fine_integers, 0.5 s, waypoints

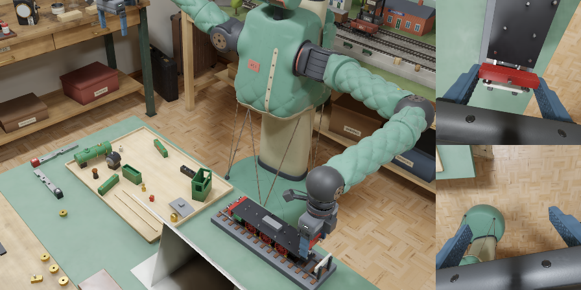R 558 -448 331, 0 0 -100, 0 -100 0, 110. L 875 631 118, -1 0 -100, -99 10 1, 76. Base. Camera 1678 925 1047, -64 -49 -60, -61 79 1
55845,-44798,33052,-31412,-7,28,11000,87533,63076,11794,20993,-23315,-46,7559,0,0,0

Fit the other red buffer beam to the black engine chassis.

55844,-44808,33047,-31409,-8,19,11000,87678,63973,10246,20996,-23380,-64,6546,-18,-63,0
